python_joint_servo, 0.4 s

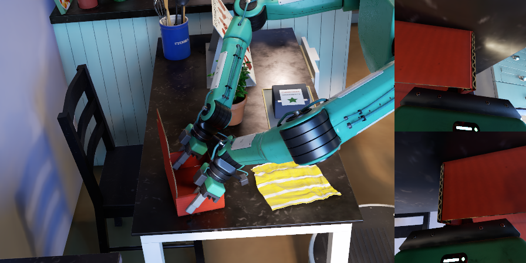R joints 84 2 -122 72 42 -48 91, 732 63 26, 66 11 -75, -21 98 -5, 11. L joints 87 39 -125 98 30 -57 104, 682 268 26, 64 17 -75, -20 98 5, 10. Torso joints 643. Base. Camera 559 1399 1043, 6 -83 -56, -100 -2 -8
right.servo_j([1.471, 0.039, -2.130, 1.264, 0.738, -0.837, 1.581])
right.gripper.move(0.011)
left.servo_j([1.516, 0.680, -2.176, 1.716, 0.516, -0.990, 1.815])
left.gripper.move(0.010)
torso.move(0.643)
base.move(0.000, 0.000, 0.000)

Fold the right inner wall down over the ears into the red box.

right.servo_j([1.477, 0.051, -2.140, 1.428, 0.667, -1.017, 1.745])
right.gripper.move(0.006)
left.servo_j([1.464, 0.760, -2.137, 1.855, 0.411, -1.067, 1.804])
left.gripper.move(0.000)
